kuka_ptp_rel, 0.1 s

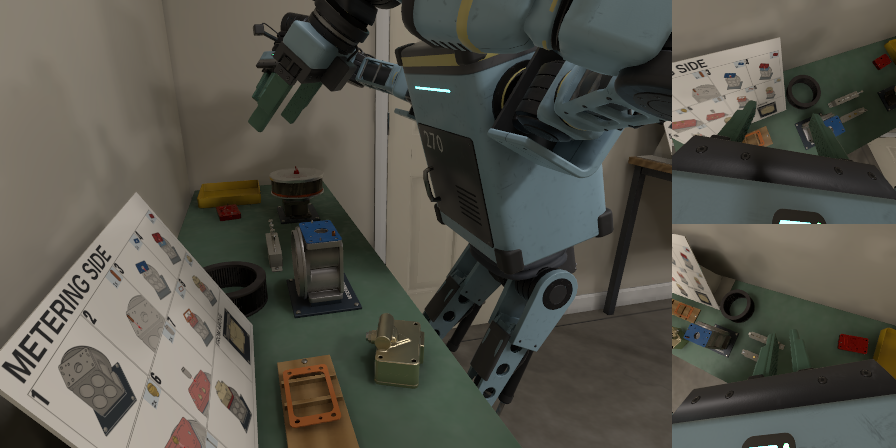R joints 130 73 -87 120 -84 70 19, 471 -281 1211, 54 35 -76, 54 -84 0, 17. L joints 136 72 -93 120 -82 68 19, 471 275 1217, 55 -35 -76, -54 -84 0, 75. Torso joints 475. Base. Camera 509 851 1276, -18 -92 -35, -98 20 -3

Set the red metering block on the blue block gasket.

SET_base({forward 4.4, left -16.4, turn_left 0.04})
